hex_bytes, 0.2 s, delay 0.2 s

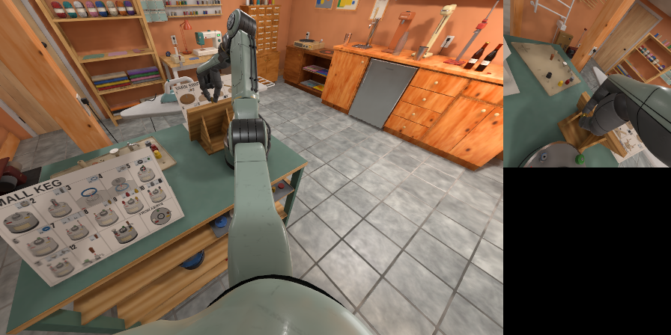R -160 292 692, -5 100 3, -91 -5 42, 0, tips 19 43 149, 21 69 151, 8 54 78, -13 51 69. Base. Head 21 45. Camera 638, 0 71 71, 100 0 0

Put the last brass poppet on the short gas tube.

800800800800800800FFF80080080080080080080080080080080080080A800808800800
